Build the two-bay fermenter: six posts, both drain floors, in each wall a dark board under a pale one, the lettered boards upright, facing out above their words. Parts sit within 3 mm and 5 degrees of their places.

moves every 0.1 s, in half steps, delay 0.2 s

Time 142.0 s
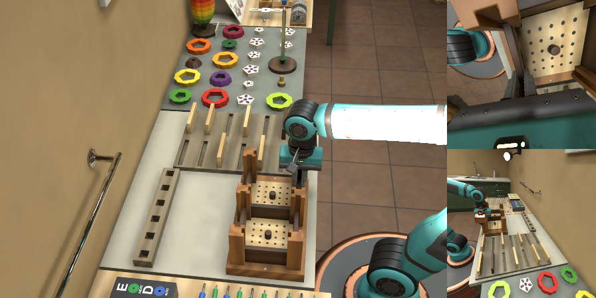C542 R540764508500600501401500515021

hold
hold
hold
R501488498
R501466498
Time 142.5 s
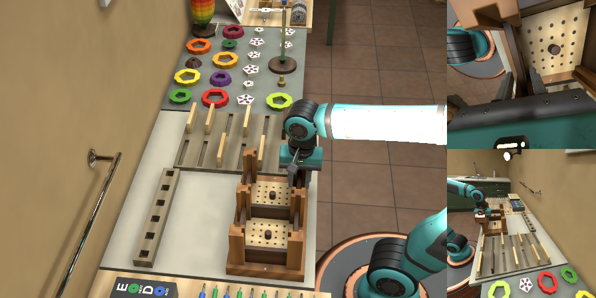C542 R540764508500600501401500515034

R500428500
R501398502
R500388506
R501394519
R499420553
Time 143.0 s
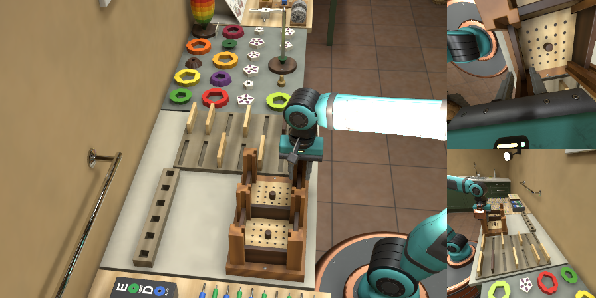C542 R540753508500600500401500514034

R499448593
R496474625
R498490642
R498500650
R500504653
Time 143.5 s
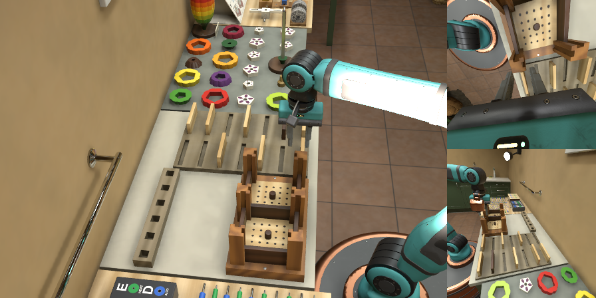C542 R539736522500600499401500514034

R499510655
R500516653
R500526651
R501534647
R501552641
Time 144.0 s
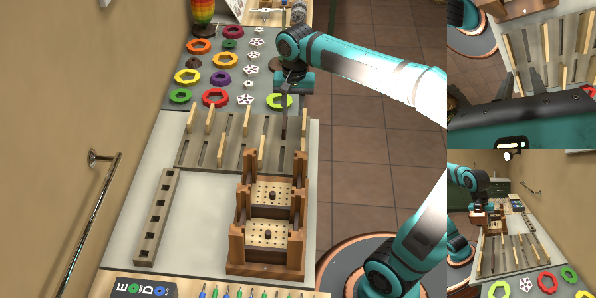C542 R539737558500600499401500514034

R500570628
R500588603
R502596573
R502580540
R502556517
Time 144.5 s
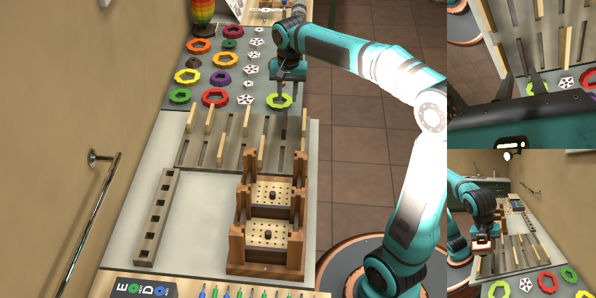C542 R538751589500600499401500514034

R503528505
R502510501502502501500
hold
hold
R502498499
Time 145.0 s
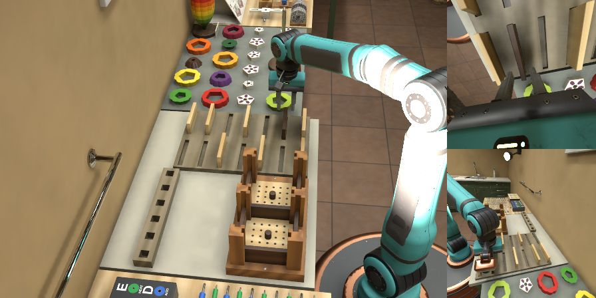C542 R538763595500600500401500515034

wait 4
R503496497
hold
hold
R502498499
hold
hold
R502506499
R502516499500498500500
R502530499
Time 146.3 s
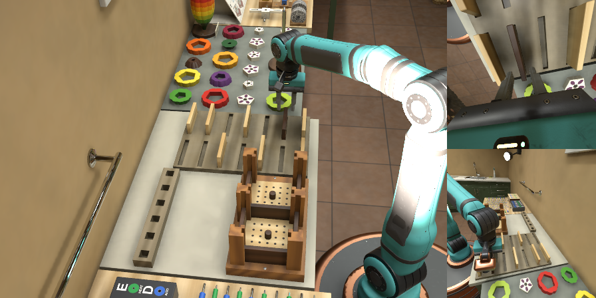C542 R538763594500600500401500515034

R502538499
R501532498
R502520499
hold
hold
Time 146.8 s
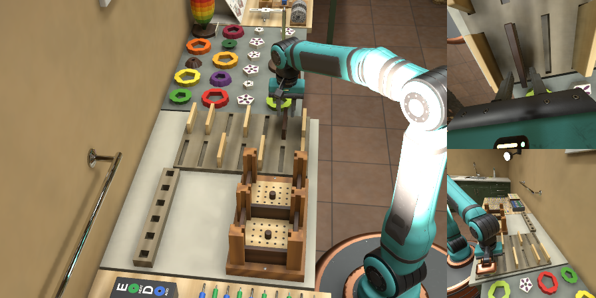C542 R538770594500600500401500514034

R501498498
R501498498502500501466
hold
hold
hold
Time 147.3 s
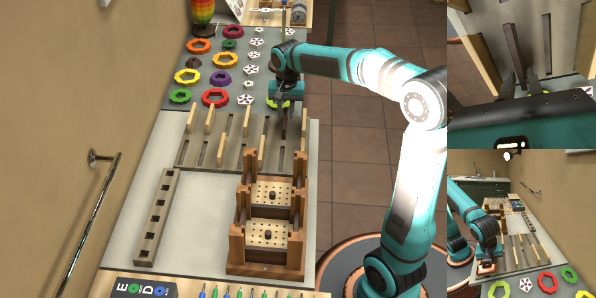C542 R538772594500600500401500515015

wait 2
R502482499
R502460499
R500424492499496502500
R498394483499490502500
R494376467500472500500
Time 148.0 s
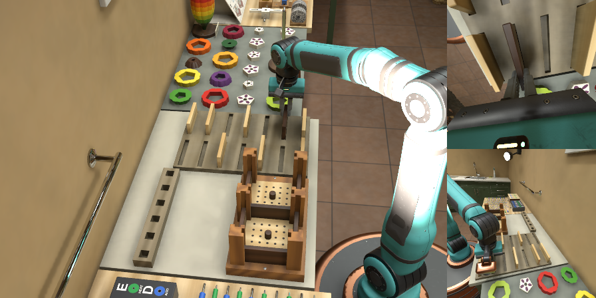C542 R538767594500600501401500514011

R487376453500454500500
R484392436498438499500
R481410423498430499500
R476430409500428500500
R473448398499428502500
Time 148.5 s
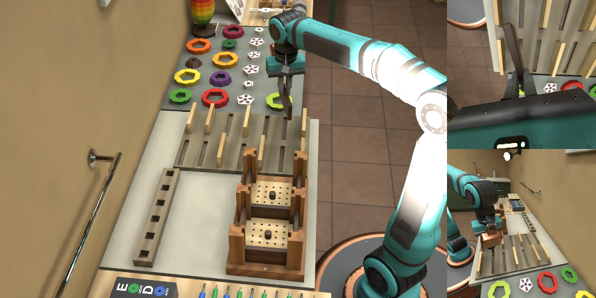C542 R535740584500600500402500481011

R472466392499428502500
R471480387498428501500
R470490387498426499500
R470496385498426499500
R468500384498428501500
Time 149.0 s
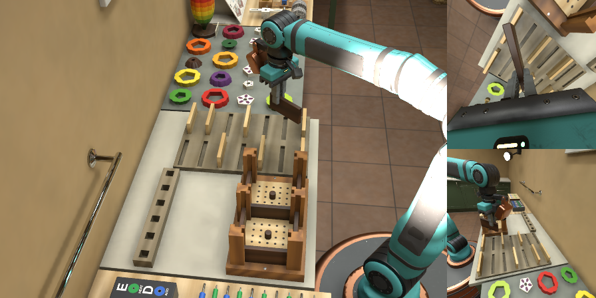C542 R528731559500600501430500429011

R469502382498432501500
R467502382498442501500
R470504385499456502500
R476506409498474501500
R485508438
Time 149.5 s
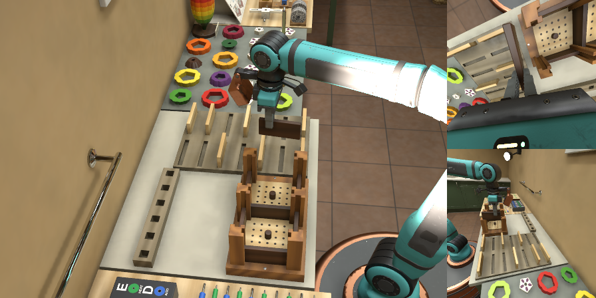C542 R520731532500600501477501403011

R492508469498498501500
R497508489
R501506498500500500500
hold
hold
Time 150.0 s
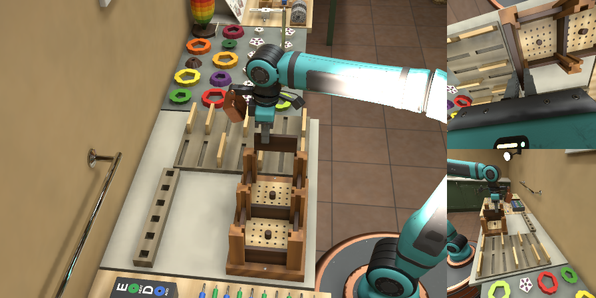C542 R517733521499600500485500401011

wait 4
R501498502
hold
hold
hold
R504504501
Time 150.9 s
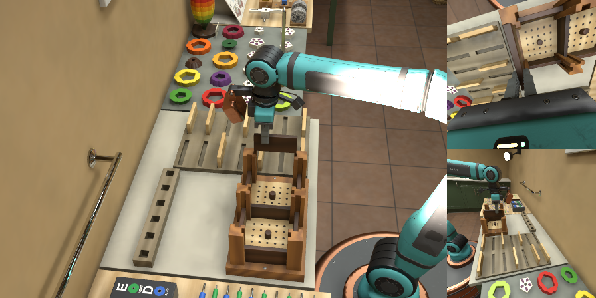C542 R517733521500600500485500401011

R504508501
R502512501
R502514501
R502518501
R502522501
R502536501
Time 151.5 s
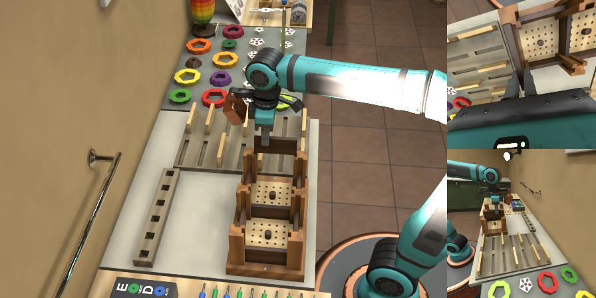C542 R517736521500600500485500401011

R502554501
R502574501
R502586499
R502584499
R502570499
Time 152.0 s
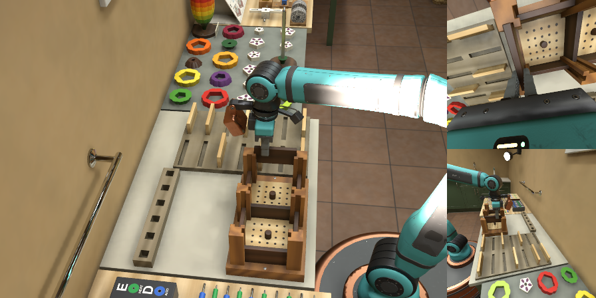C542 R517746522500600500485500401011

R502552501
R502536501
R502522501
R502512501
R502506501
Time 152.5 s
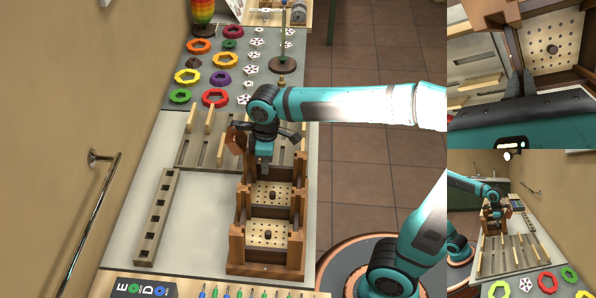C542 R517763522500600500485500401011

hold
hold
R504502499501500498523
hold
hold
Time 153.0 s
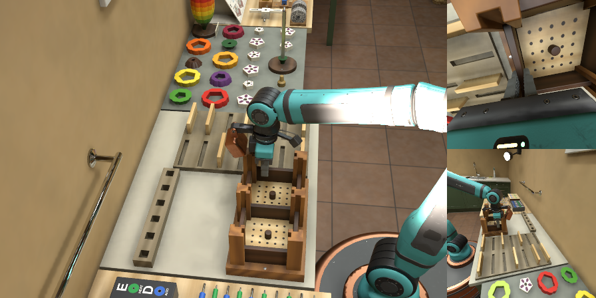C542 R517764522499600500485500401011

hold
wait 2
R502488501
R504470501501502498500
R509440513500512500500
R516422525500526500500
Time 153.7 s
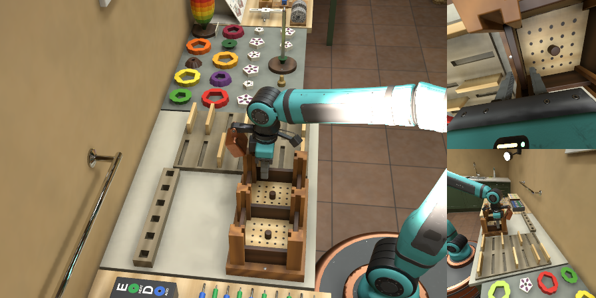C542 R517763522499600500485500401034

R522432541500548500500
R523456554500564500500
R521480561500574500500
R518492567501578498500
R513498568501578498500
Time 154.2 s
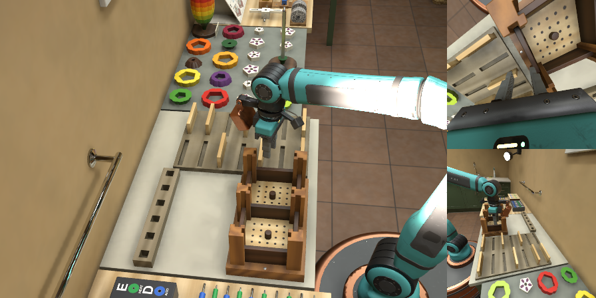C542 R521750530499600500453500412034

R507498568500578500500
R499498568500578500500
R493500568500578500500
R485506566501578498500
R482518561501576498500
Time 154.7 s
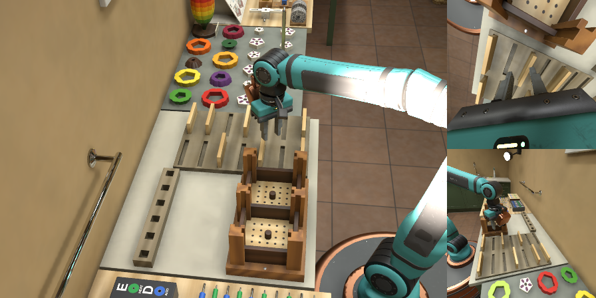C542 R522749546499600500409499458034

R480542553501566498500
R483560541502554501500
R490562524502532501500
R496548509502514501500
R500526500
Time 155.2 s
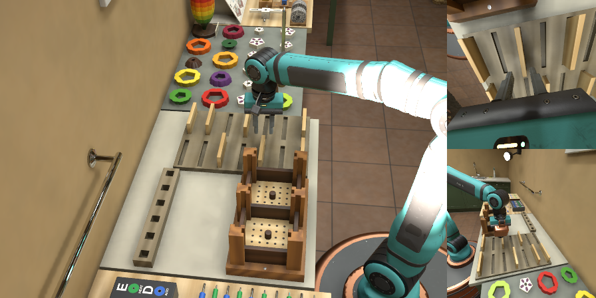C542 R518758559500600500401500512034

hold
hold
hold
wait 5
R502506499
R502516499
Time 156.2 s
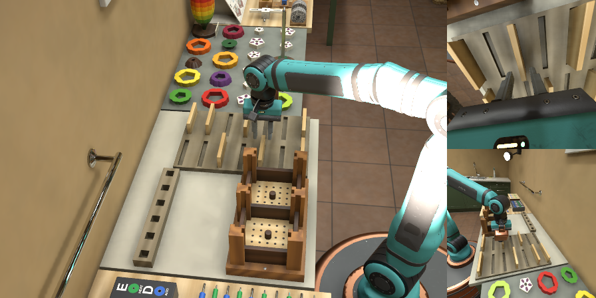C542 R517763560500600500401500515034

R502530499
R502536499
R502532499
R502520499
hold
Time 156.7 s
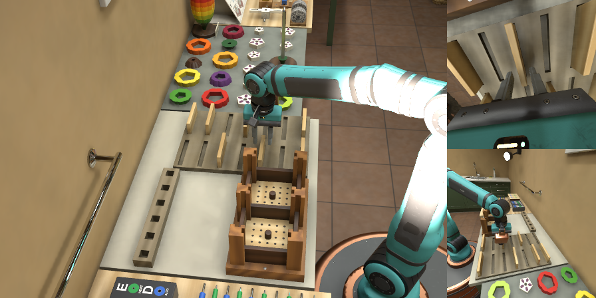C542 R517769560500600500401500515034

hold
hold
R502498499500500500466
hold
hold
hold
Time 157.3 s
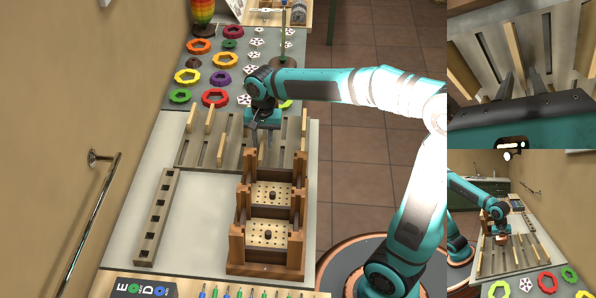C542 R518771560500600500401500515028

hold
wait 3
R501482498
R501462496
R501428490500498500500
R501398482500496500500
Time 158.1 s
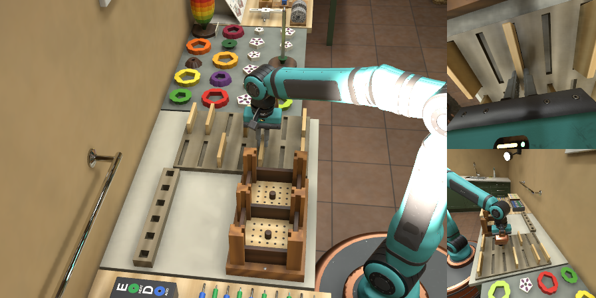C542 R517770559500600500401500515011

R499376465499486502500
R498372446499472502500
R495384422500458500500
R493400407500448500500
R491422392498442499500
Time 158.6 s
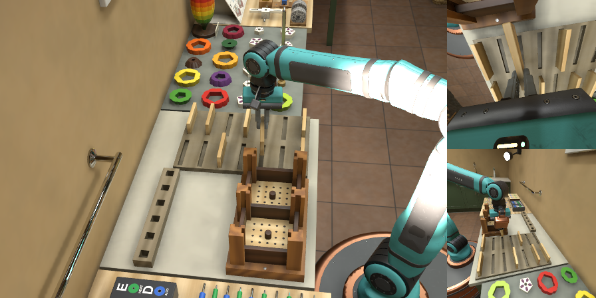C542 R517745552500600501400500502011

R489438383498440499500
R489456375498438499500
R490468371498438501500
R491480367498438501500
R489488367498440501500
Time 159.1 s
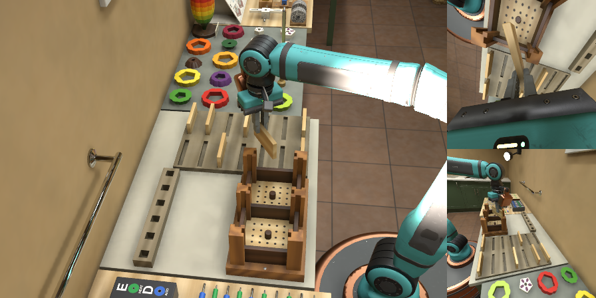C542 R514729525500600501410501455011

R487494366498440499500
R487500366498438499500
R487502366498438499500
R489504367498438501500
R490506365496442501500
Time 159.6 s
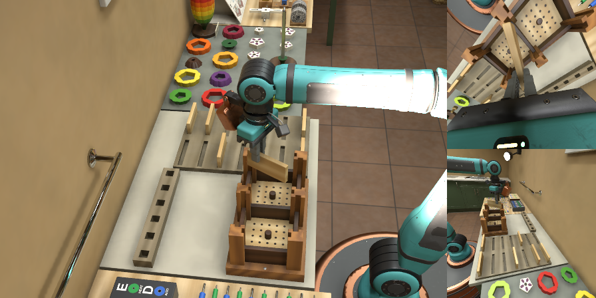C542 R511727494500600501444501417011

R488508363496448499500
R487512366498462499500
R489518377498474499500
R495520410498486499500
R498520444
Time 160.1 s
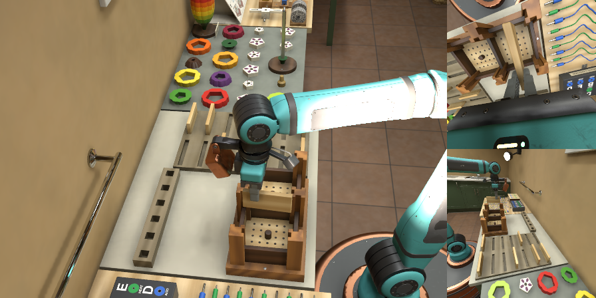C542 R508729462500600501481501402011

R498518475
R498512491
R500506500
R502502501
hold
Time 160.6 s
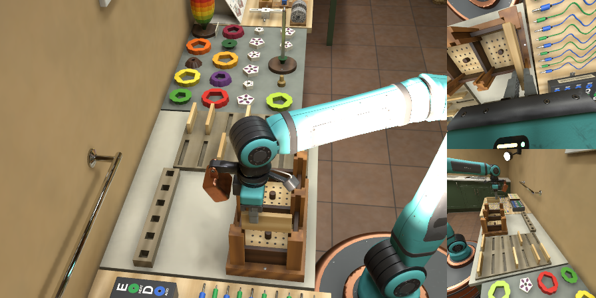C542 R507733452500600500485500401011

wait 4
R501498502
hold
hold
hold
R502502501
R501508502
R501512502
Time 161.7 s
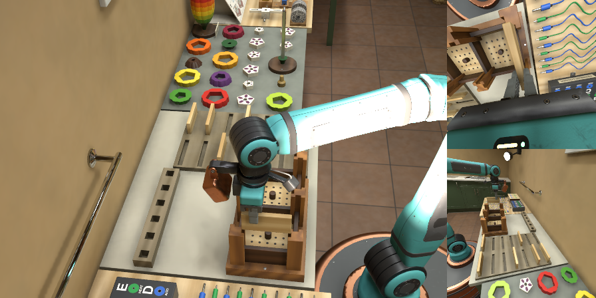C542 R507733452500600500485500401011

R502516501
R502518501
R502522501
R502528501
R502536501
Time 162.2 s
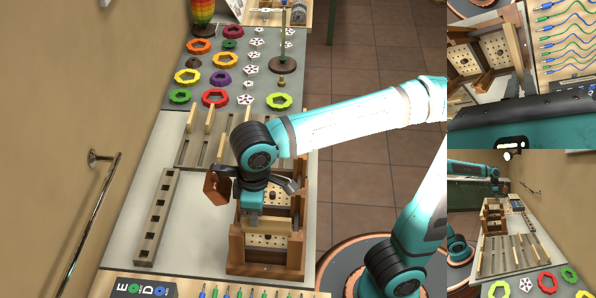C542 R507737452500600500485500401011

R502540501
R502542501
R502536501499500502500
R502532501
R502522501
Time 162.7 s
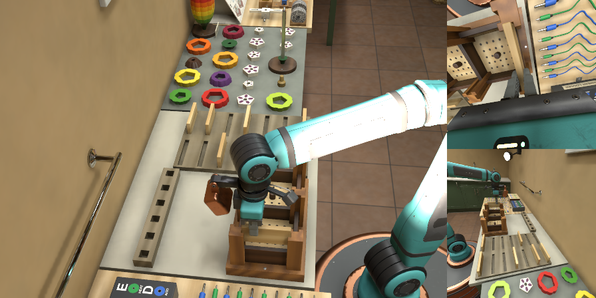C542 R507745452500600500485500401011

R502514501
hold
R502500501
hold
hold
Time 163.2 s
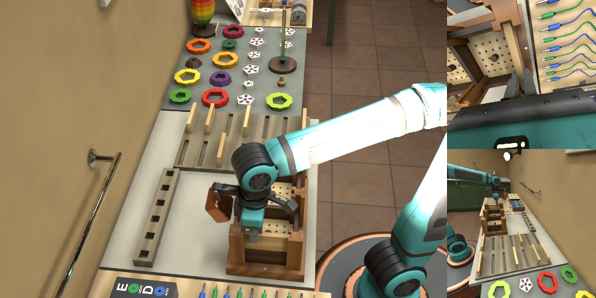C542 R507751452500600500485500401011

R502500501500500500523
hold
hold
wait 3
R502480501
R501462504
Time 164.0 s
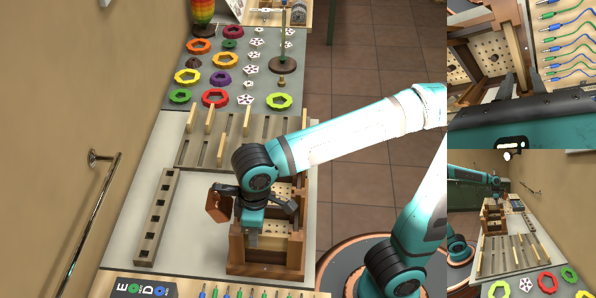C542 R507751452500600500485500401034

R496442522
R487436548500502500500
R475446587500508500500
R464466621500516500500
R459484642500526500500
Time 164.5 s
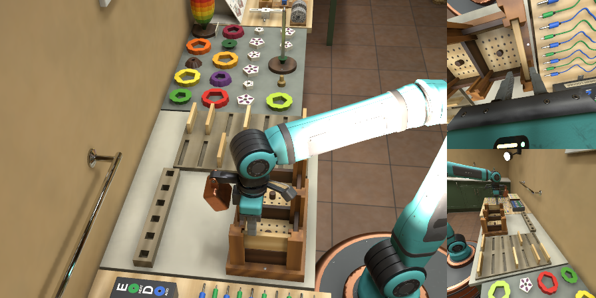C542 R506742456500600500485500401034

R457490650502534501500
R459494650502544501500
R459498649502550501500
R459500649502552501500
R457502648502554499500
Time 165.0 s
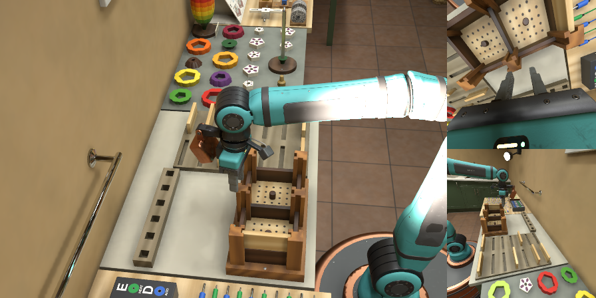C542 R496737488500600499463499407034

R457502648502554499500
R457502648502554501500
R460504647504552501500
R460508647504554501500
R460510647502554499500
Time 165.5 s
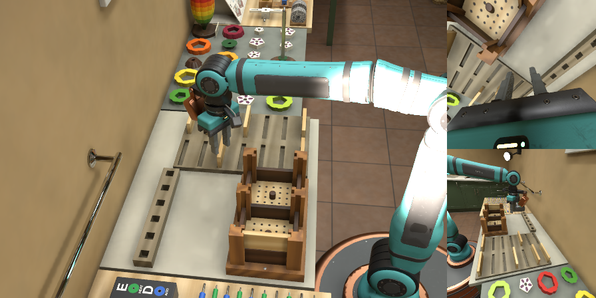C542 R486737523500600499427499431034

R458512646502554499500
R458514646502552501500
R458518644502552501500
R461524643502552501500
R459530642502552501500
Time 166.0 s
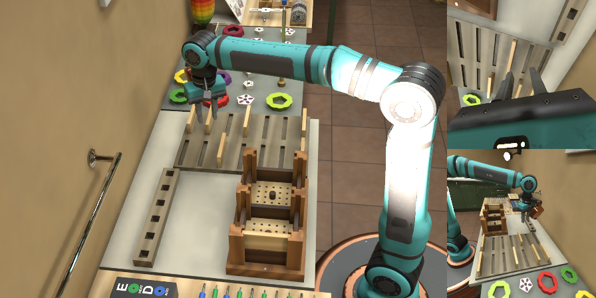C542 R476740558500600499405500469034

R459540642502546501500
R460550638502538501500
R464568623502526501500
R472578600502516501500
R484572562
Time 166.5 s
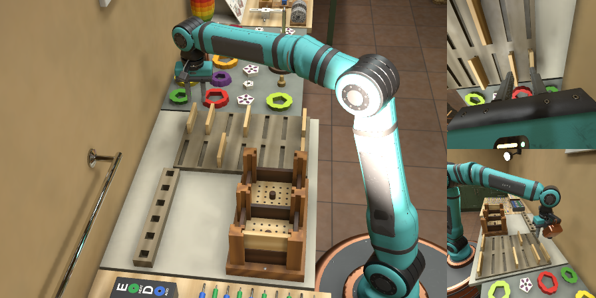C542 R466748592500600500400500507034

R492554529
R498528506
hold
hold
hold
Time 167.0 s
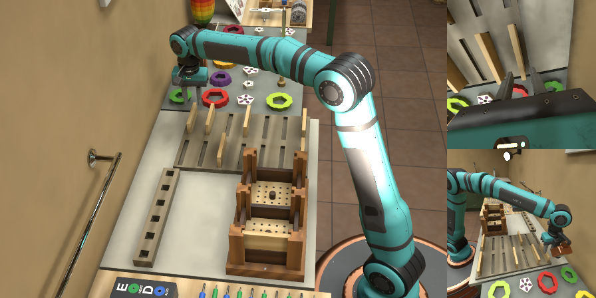C542 R462763606500600500401500514034

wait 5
R501506496
R501516496
R501528496
R502536499
R502530499
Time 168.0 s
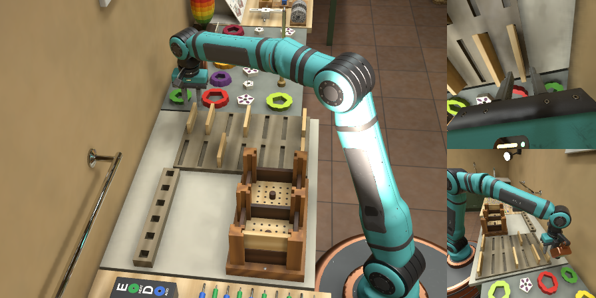C542 R461765605500600500401500514034

R502520501
hold
R502500499
hold
R502496499500500500466
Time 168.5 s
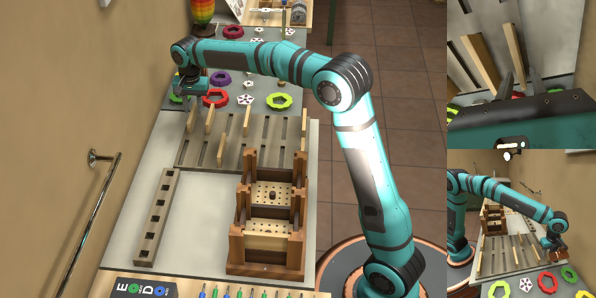C542 R461771606500600500401500514034

hold
hold
hold
hold
hold
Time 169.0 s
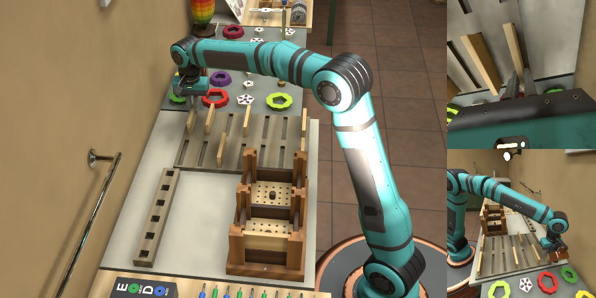C542 R461771606500600500401500514011

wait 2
R502480499
R502456499
R504416493
R506386483
R516368455
R524372424
R535392391
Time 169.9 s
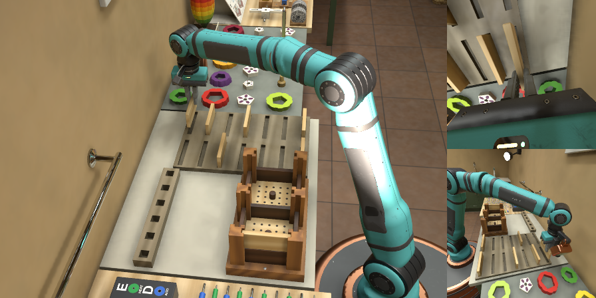C542 R462758604500600500401500514011

R540416372
R545440361498500499500
R546456355
R548470349
R548478347
